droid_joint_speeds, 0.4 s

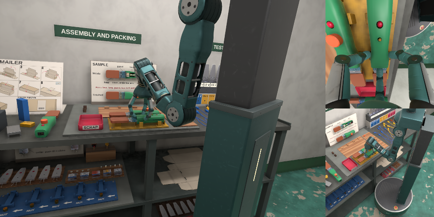R joints -1 -1 131 -30 -103 -135, 378 -37 65, 3 8 -100, -55 83 5, 48, tips 0 -33 151, 28 16 151, -27 16 151. Torso joints 666. Base. Camera -313 537 357, 67 -70 -27, -70 -71 8

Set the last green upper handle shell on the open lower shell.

[0.00, 0.00, 0.00, 0.00, 0.00, 0.00, 0.65, 0.000, -0.006, 0.000, 0.006, 0.006, 0.001, -0.006, 0.006, 0.001, 0.000, 0.000, 0.000, 0.000]
